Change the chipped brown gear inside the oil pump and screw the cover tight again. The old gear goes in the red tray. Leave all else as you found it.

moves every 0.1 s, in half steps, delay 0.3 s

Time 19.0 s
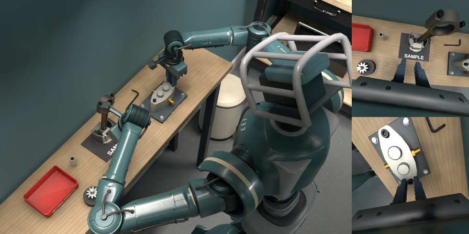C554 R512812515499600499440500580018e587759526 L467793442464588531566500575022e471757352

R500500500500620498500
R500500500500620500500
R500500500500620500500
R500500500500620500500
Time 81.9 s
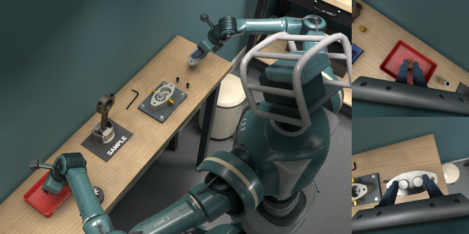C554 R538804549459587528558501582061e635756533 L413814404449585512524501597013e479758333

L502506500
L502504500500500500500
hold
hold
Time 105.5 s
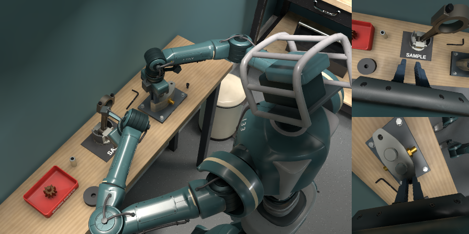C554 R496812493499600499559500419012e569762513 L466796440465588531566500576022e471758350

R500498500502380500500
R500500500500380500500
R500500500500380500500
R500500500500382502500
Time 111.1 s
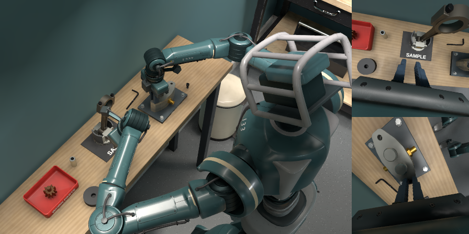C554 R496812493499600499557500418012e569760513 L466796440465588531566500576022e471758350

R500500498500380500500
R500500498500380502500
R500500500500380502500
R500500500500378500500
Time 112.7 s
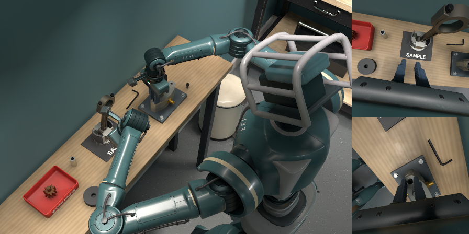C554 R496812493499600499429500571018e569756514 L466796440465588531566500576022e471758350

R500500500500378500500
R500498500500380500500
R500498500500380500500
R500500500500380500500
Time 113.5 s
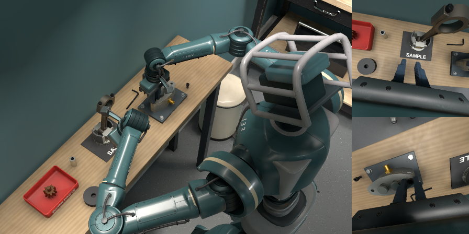C554 R497812493499600499444499417018e569754514 L466796440465588531566500576022e471758350

R500500500500566500500
R500500500500610500500
R500500500500620500500
R500500500498620500500
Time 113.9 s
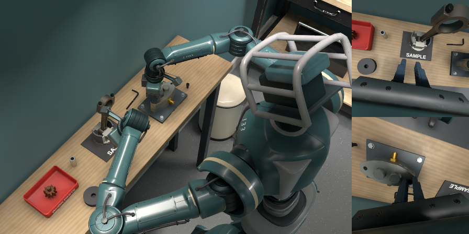C554 R497812493499600499482499402012e569754514 L466796440465588531566500576022e471758350

R500500500498620500500
R500500500498620500500
R500500500500622500500
R500500500500620500500
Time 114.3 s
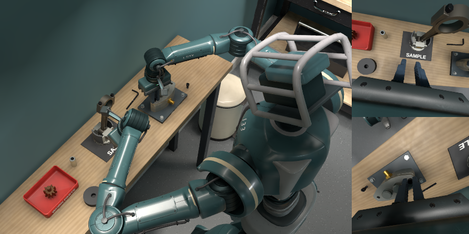C554 R497812493499600499413499450012e569755514 L466796440465588531566500576022e471758350

R500500500500622500500
R500500500498620500500
R500500500498620500500
R500502500498620500500
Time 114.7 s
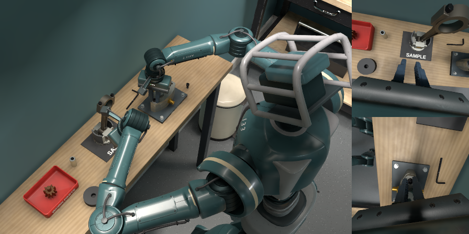C554 R497812493499600499406499535012e569755514 L466796440465588531566500576022e471758350

R500502500500620500500
R500500500500620498500
R500500500498618498500e500512498
R500500500498620500500
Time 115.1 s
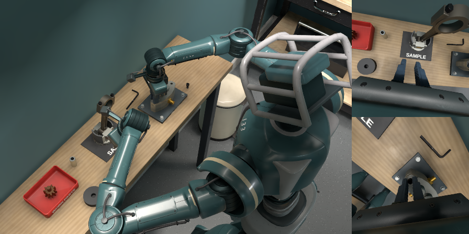C554 R497812493498600499468500595012e569756514 L466796440465588531566500576022e471758350

R500500500500622500500
R500502500500620500500
R500502500500620500500
R500502500500622500500
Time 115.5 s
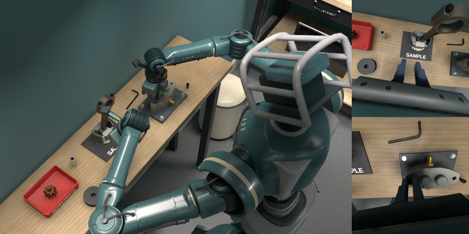C554 R497812493499600499552502585012e569758514 L466796440465588531566500576022e471758350

R500502500498620500500
R500502500498620500500
R500502500498620498500
R500502500498620498500
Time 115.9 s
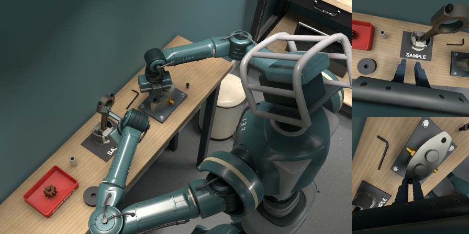C554 R497812493499600500599501513012e569759513 L466796440465588531566500576022e471758350

R500502500500612500500
R500502500500570500500
R500502500500528500500
hold
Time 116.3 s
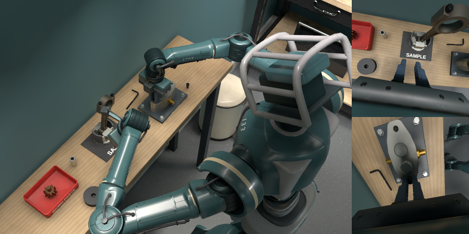C554 R496812493499600499574500433012e569760513 L466796440465588531566500576022e471758350

hold
R500500500500450500510
R500500500500402500505
R500500500500382500500
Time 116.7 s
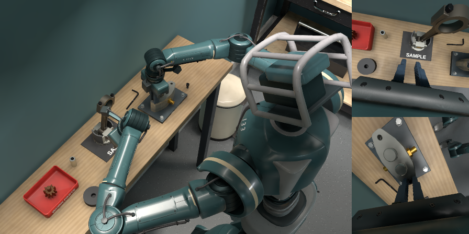C554 R496812493499600499558500419012e569761513 L466796440465588531566500576022e471758350

R500500502502380500500
R500500500502380500500
R500500500500380500500
R500500500500380500500
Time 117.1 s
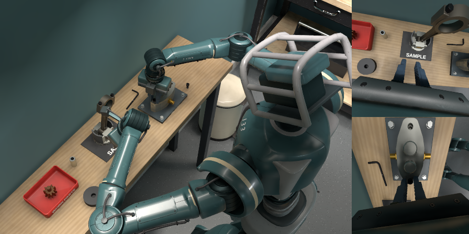C554 R497813493499600499596501473017e569760513 L466796440465588531566500576022e471758350

R500500502500380502500
R500500500500380502500
R500500500500380500500
R500500498502378500500
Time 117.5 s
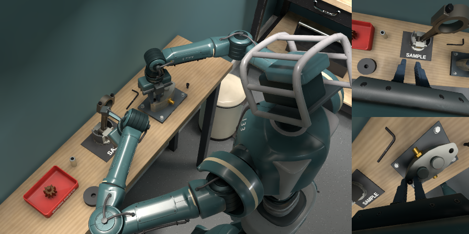C554 R497813493499600499582501557017e569758513 L466796440465588531566500576022e471758350

R498500500502380500500
R500498500500380500500
R500498500500380500500
R500500500500380500500
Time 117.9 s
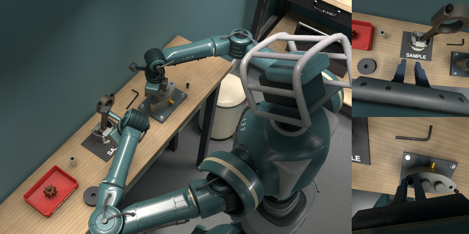C554 R497813493499600499509501600017e569757513 L466796440465588531566500576022e471758350

R500502500500378500500
R500500500500380500500
R500500500500380502500
R500500500500382502500
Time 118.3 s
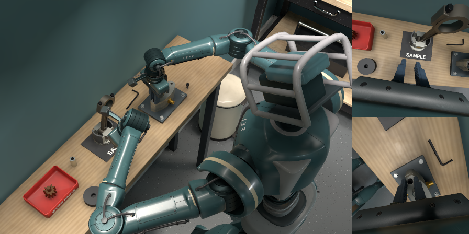C554 R497813493499600499429500570017e569756513 L466796440465588531566500576022e471758350

R500500500500380500500
R500500500502380500500
R500500500502380500500
R500500500500378500500
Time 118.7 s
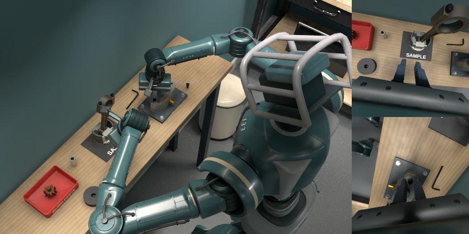C554 R497813493499600499400498490017e569756514 L466796440465588531566500576022e471758350

R500500500500378500500
R500500500500380500500
R500500500502396500483
R500500500500476500500
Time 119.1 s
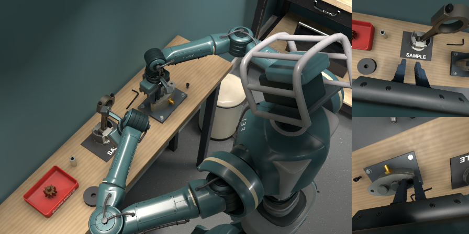C554 R497813493499600499444498417017e569755514 L466796440465588531566500576022e471758350

R500500500500566500500
R500500500500612500500
R500500500500620500500
R500500500500620500500
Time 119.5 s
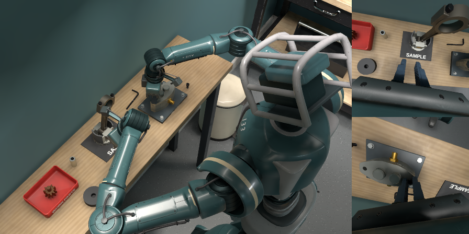C554 R497813493499600499482499402012e569754514 L466796440465588531566500576022e471758350

R500500500498620500500
R500500500498620500500
R500500500498620500500
R500500500500620500500
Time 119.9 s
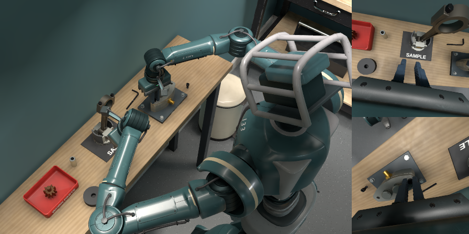C554 R497813493499600499413499451012e569755514 L466796440465588531566500576022e471758350

R500500500500620500500
R500500500500620500500
R500500500498620500500
R500500500498620500500
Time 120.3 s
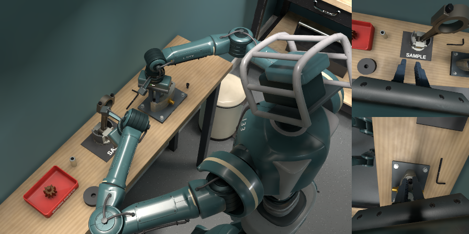C554 R497813493499600499407499536012e569756514 L466796440465588531566500576022e471758350

R500500500498622500500
R500500500500620498500
R500500500500620498500
R500500500500622500500
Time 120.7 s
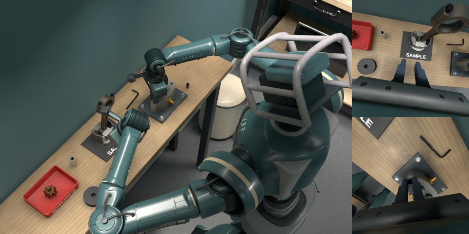C554 R497813493498600499468500595012e569756514 L466796440465588531566500576022e471758350

R500500500500622500500
R500500500498620500500
R500500500498620500500
R500500500500620500500
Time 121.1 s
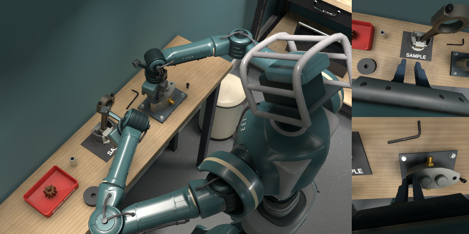C554 R497813493499600499553501585012e569757513 L466796440465588531566500576022e471758350

R500500500500620500500
R500500500500620500500e497514496
R500500500498622500500
R500500500498620500500
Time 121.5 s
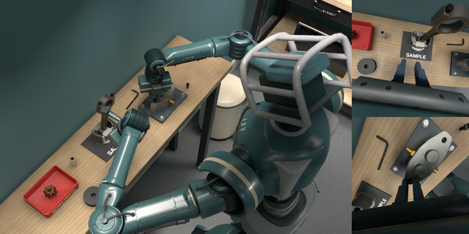C554 R497813493499600499599501514012e569758513 L466796440465588531566500576022e471758350

R500500500498612500500
R500500500500570498500
R500500500500526498500
hold
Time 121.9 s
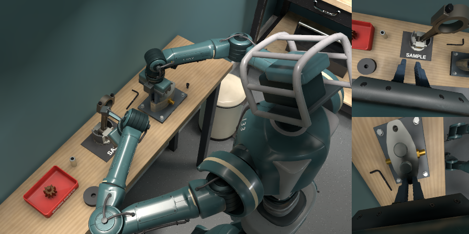C554 R497813493498600499574501432012e569761513 L466796440465588531566500576022e471758350

hold
R500500500500450500510
R500500500500400500505
R500500500500380500500
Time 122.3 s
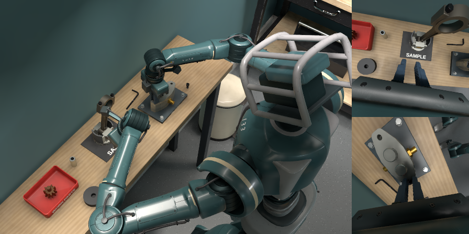C554 R497813493499600499558500419012e569761513 L466796440465588531566500576022e471758350

R500500500500380500500
R500500500500378500500
R500500500500378502500
R500500502500378502500
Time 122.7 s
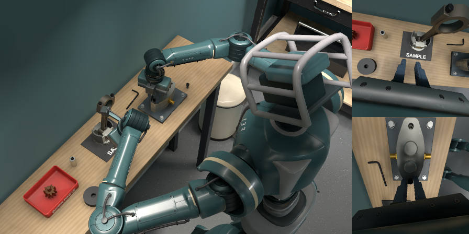C554 R496813493499600499596501474017e569760513 L466796440465588531566500576022e471758350

R500500502502376500500
R500500500502378500500
R500500498500378500500
R500500500500376500500
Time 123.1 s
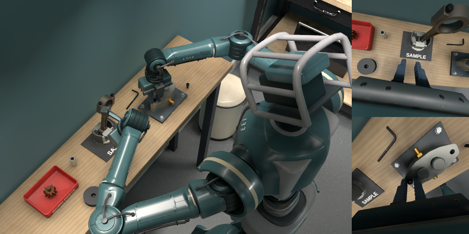C554 R497813493499600499581502559017e569759513 L466796440465588531566500576022e471758350

R500500500500378500500
R500500500500378500500
R500500500500378502500
R500500500500378502500
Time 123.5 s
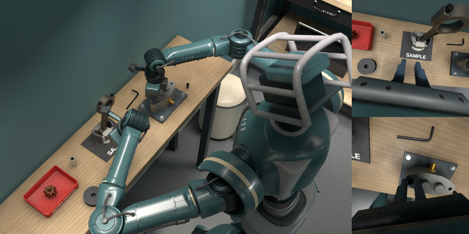C554 R497813493499600499505501600017e569757513 L466796440465588531566500576022e471758350

R500500500500378500500
R500500500502378500500
R500500500502378500500
R500500500500378500500
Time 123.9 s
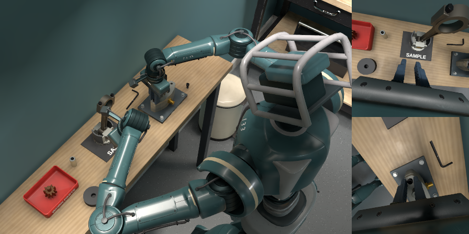C554 R497813493499600499425500566017e569756514 L466796440465588531566500576022e471758350

R500500500500378500500
R500500500500376500500
R500500500500378500500
R500500500500378500500
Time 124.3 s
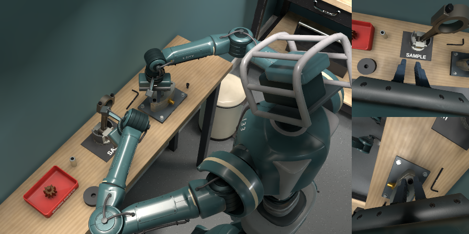C554 R497813493499600499401499483017e569756514 L466796440465588531566500576022e471758350

R500500500502394502483
R500500500500478500500
R500500500500566500500
R500500500500614500500
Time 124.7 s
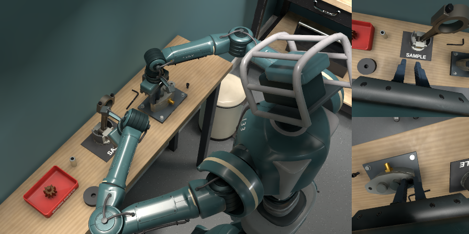C554 R497813493499600499451498413017e569755514 L466796440465588531566500576022e471758350

R500500500500622500500
R500500500498622500500
R500500500498624500500
R500500500498622500500
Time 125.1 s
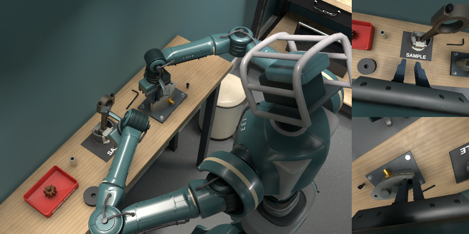C554 R497813493499600499417499444012e569755514 L466796440465588531566500576022e471758350

R500500500500622500500
R500498500500622500500
R500498500498622500500
R500498500498622500500
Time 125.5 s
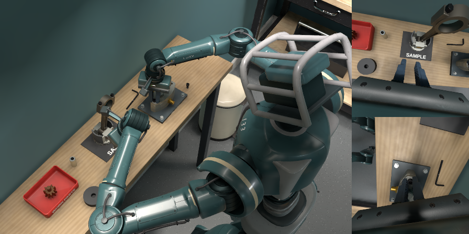C554 R497813493499600499404499529012e569756514 L466796440465588531566500576022e471758350

R500498500498624498500
R500498500500624498500
R500498500500622500500
R500498500500622500500
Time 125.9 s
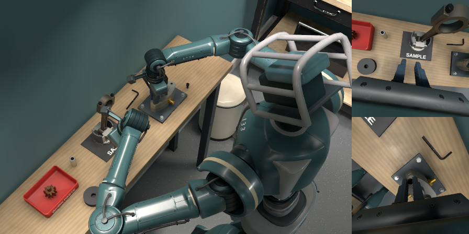C554 R497813493499600499463500593012e569757514 L466796440465588531566500576022e471758350

R500500500500622500500
R500500500500624500500
R500500500500624500500
R500500500498622500500
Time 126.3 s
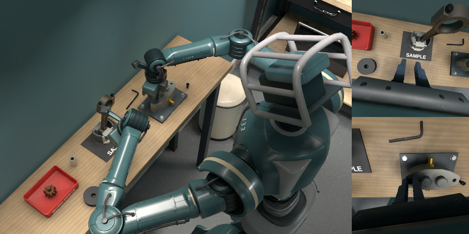C554 R497813493499600499549501587012e569757513 L466796440465588531566500576022e471758350

R500500500498622500500
R500500500498622500500
R500500500500622498500
R500500500500624498500
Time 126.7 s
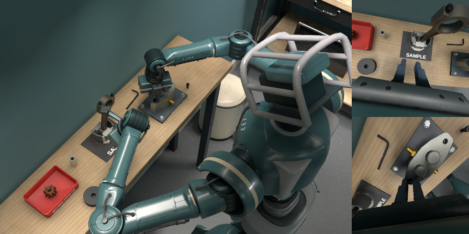C554 R496813493499600499599502516013e569758513 L466796440465588531566500576022e471758350

R500500498500618500500
R500500500500574500500
R500500500500528500500
hold
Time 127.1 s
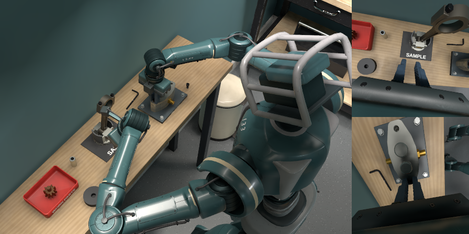C554 R497813493499600499575500434013e569760513 L466796440465588531566500576022e471758350

hold
R500500500500500500510
R500500500500500500505
hold
hold
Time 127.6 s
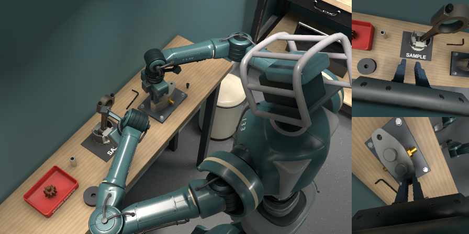C554 R496813493499600499558500419012e569760513 L466796440465588531566500576022e471758350

R500498500
R500488500
R500478500500492500500
R500482500500456500500
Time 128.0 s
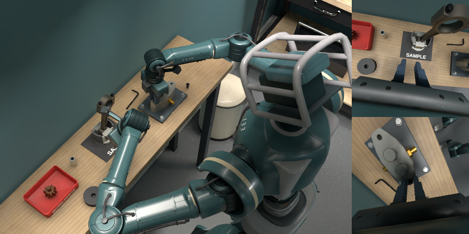C554 R496813493499600499558500419017e569760513 L466796440465588531566500576022e471758350

R500492500500414500483
R500500502500394500500
R500500502500388500500
R500500500500388500500
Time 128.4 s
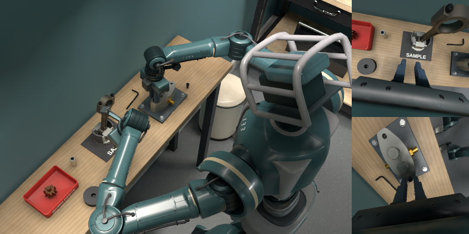C554 R496810493499600499568500427017e569758513 L466796440465588531566500576022e471758350

R500500498500398500500
R500506498500434500500
R500510500
R500514500500496500500
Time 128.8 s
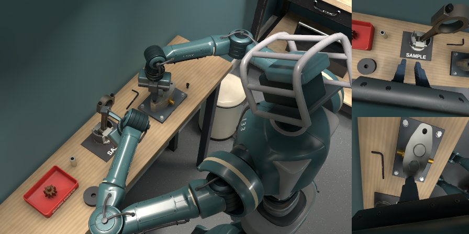C554 R497810493499600499600501497000e569757513 L466796440465588531566500576022e471758350

R500516500
R500520500
R500528500500500500500
R500536500
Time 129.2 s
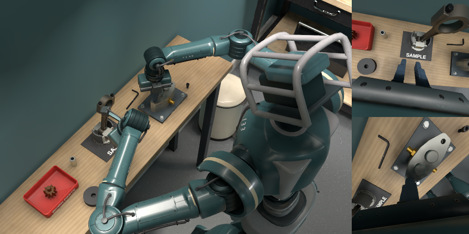C554 R497811493499600499596501526000e569758513 L466796440465588531566500576022e471758350

R500544500500508498500
R500544500498546498500
R500544500498586498500
R500546500498608498500
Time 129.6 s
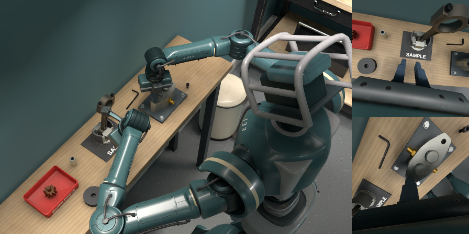C554 R497811493498600500596502527000e569758513 L467796439464588531566500576022e471758350

R500546498498614498500
R499546496498614498500
R497546494498608498500
R495546495498570498500
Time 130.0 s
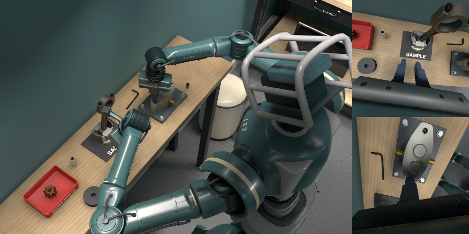C554 R497811493498600500597502476000e569759513 L467796439464588531566500576022e471758350

hold
R493546493498508498500
hold
hold
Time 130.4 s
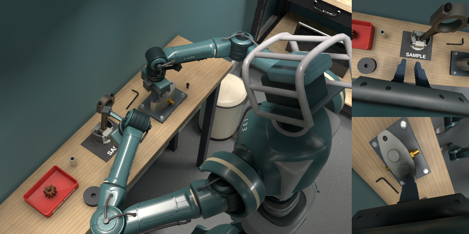C554 R497811494499600500561501420000e569760513 L467796439464588531566500576022e471758350

R495534493
R495522493
R495510495
R495498495
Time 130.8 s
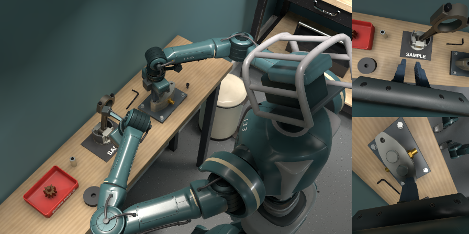C554 R497811494499600500558501419000e569760513 L467796439464588531566500576022e471758350

R495482495498496502500
R502466502498486502510
R526470524500454502508
R550484547500424500510
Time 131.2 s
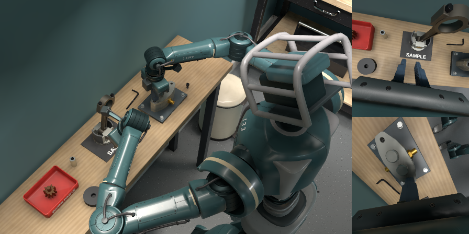C554 R497811493500600499558500419000e569760513 L466796440465588531565500576022e471759350

R565494564500410500500
R572498569500408500507
R574502569500406500500
R574504569500404500506
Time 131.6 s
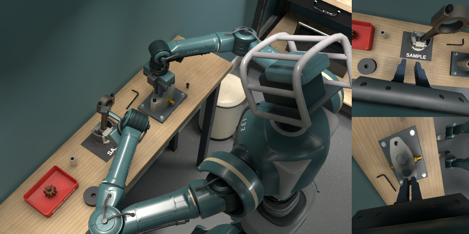C554 R502806498499600499581501441011e574757518 L466796440465588531566500576022e471758350

R572506567500406500500
R567510562500406498500
R550526545502406498500
R533542529502404500500
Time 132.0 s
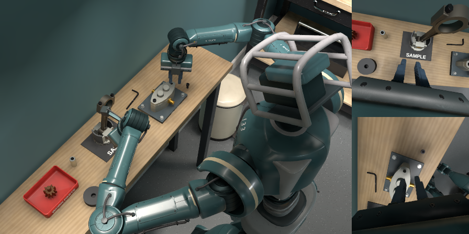C554 R517806512498600499600502505024e591756528 L466796440465588531566500576022e471758350

R514558514500404500500
R505562505500412500500
R500544500500444500500
R500514500500480500500
